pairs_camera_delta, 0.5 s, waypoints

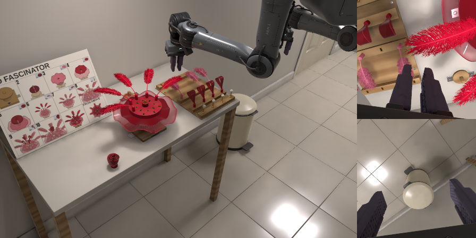R 504 -340 1627, -5 77 63, -97 10 -21, 94. L -11 -221 1359, -9 71 70, -96 14 -26, 17. Base. Camera 1703, 5 -77 -63

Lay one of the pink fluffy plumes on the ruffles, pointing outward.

R: position x=-1 y=+0 z=+0 rotation rx=+0.0 ry=+0.0 rz=+0.0 | L: position x=+28 y=+55 z=+103 rotation rx=-6.5 ry=-17.5 rz=-21.1 | base forward=+0 left=+0 turn_left=+0.0
